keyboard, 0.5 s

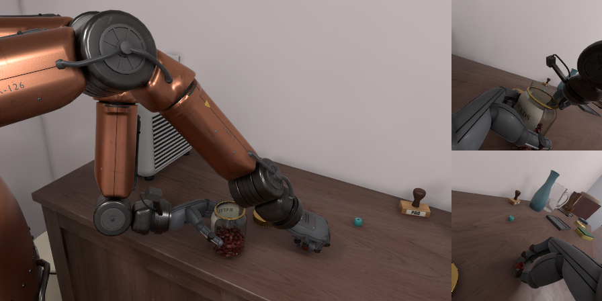R 178 512 606, 5 94 34, 99 0 -15, 9, tips 12 27 104, 20 48 106, 5 50 105, -8 34 50. L 21 477 601, 86 27 -43, -44 0 -90, 73, tips 13 4 104, 18 -82 105, 3 -82 105, -11 -82 102. Camera 527, 2 46 89, 100 -4 0

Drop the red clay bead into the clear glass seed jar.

R> a17 r58 s1 k1 q2 x9 ring 0 1 -4 L> x1
